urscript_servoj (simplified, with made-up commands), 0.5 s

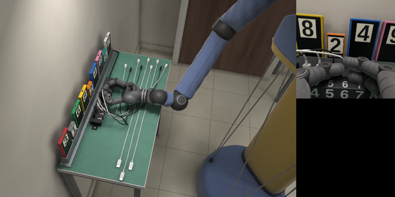R joints -3 30 -35 91 66 -21 116, 702 -500 858, 80 -59 -11, -59 -81 2, 2, tips 0 -14 159, 15 5 161, -15 15 161. Torso joints 929. Base. Camera 896 324 1889, -28 -54 -79, -91 41 4
servoj([-0.0603, 0.5295, -0.6156, 1.5942, 1.1590, -0.3641, 2.0161])
rq_move(252)
set_thumb([0.000, -0.014, 0.159])
set_index([0.015, 0.005, 0.161])
set_middle([-0.015, 0.015, 0.161])
set_torso([0.929])
set_base([0.000, 0.000, 0.0000])

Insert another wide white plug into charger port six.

servoj([-0.0599, 0.5287, -0.6157, 1.5951, 1.1601, -0.3658, 2.0114])
rq_move(224)
set_thumb([0.000, -0.022, 0.159])
set_index([0.015, 0.021, 0.160])
set_middle([-0.015, 0.019, 0.160])
set_base([0.000, 0.000, -0.0002])
